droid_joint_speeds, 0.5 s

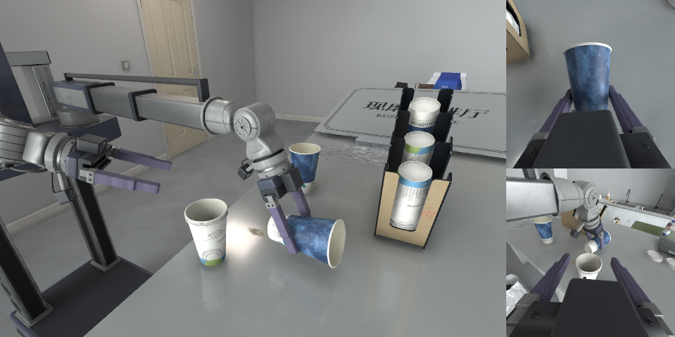R joints 4 64 64 60 -42 -66, 766 -85 201, 79 52 -34, 55 -84 0, 80. L joints -9 223 236 -1 -65 3, 1000 29 65, 42 -4 -91, -10 -99 0, 65. Torso joints 693. Camera 1139 -373 406, -47 78 -42, 87 50 -5

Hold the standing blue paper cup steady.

[-0.12, 0.020, 0.020, 0.03, 0.01, -0.01, 0.00, 0.14, -0.027, -0.027, 0.36, 0.33, -0.36, 0.20, 0.000]
